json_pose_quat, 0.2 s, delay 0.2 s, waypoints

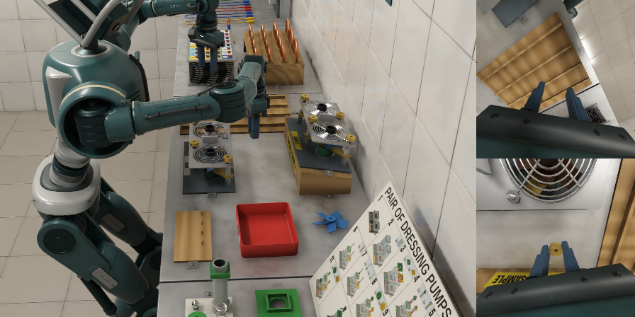R 461 80 69, 0 -1 -100, -16 99 -2, 25. L 348 351 177, -1 0 -100, -66 75 1, 42. Base. Camera 223 -1543 942, 10 86 -51, 99 -12 0
{"right": {"position": [0.461, 0.080, 0.069], "rotation": [0.002, -0.078, 0.997, -0.008], "gripper": 0.025}, "left": {"position": [0.348, 0.351, 0.177], "rotation": [0.003, 0.354, -0.935, -0.003], "gripper": 0.042}, "base": [0.000, 0.000, 0.000]}

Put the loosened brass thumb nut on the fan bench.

{"right": {"position": [0.460, 0.081, 0.025], "rotation": [0.005, 0.027, 1.000, -0.007], "gripper": 0.000}, "left": {"position": [0.348, 0.350, 0.177], "rotation": [0.003, 0.355, -0.935, -0.004]}}
